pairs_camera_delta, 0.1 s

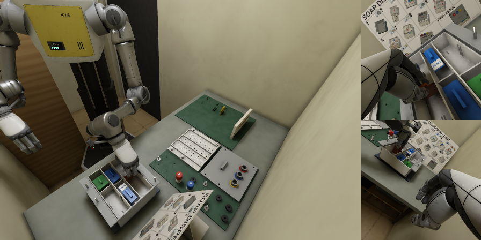R -600 104 686, 1 77 63, 79 38 -48, 33, tips 14 26 135, 25 75 135, 6 76 135, -11 76 131. L -221 224 717, -4 75 66, -74 -47 49, 4, tips 17 -40 135, 26 -60 136, 7 -60 136, -11 -47 60. Base. Camera 752, 6 -74 -67

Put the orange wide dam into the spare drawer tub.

R: position x=+0 y=+0 z=+0 rotation rx=+0.0 ry=-0.1 rz=+0.1 grip=+1 thumb thumb_x=+0 thumb_y=+0 thumb_z=+0 index index_x=+0 index_y=+0 index_z=+0 middle middle_x=+0 middle_y=+0 middle_z=+0 ring ring_x=+0 ring_y=+0 ring_z=+0 | L: position x=+0 y=+0 z=+0 grip=+1 thumb thumb_x=+0 thumb_y=+1 thumb_z=+0 index index_x=+0 index_y=-1 index_z=-1 middle middle_x=+0 middle_y=-1 middle_z=-1 ring ring_x=-1 ring_y=+1 ring_z=+0 | base forward=+0 left=+0 turn_left=+0.0
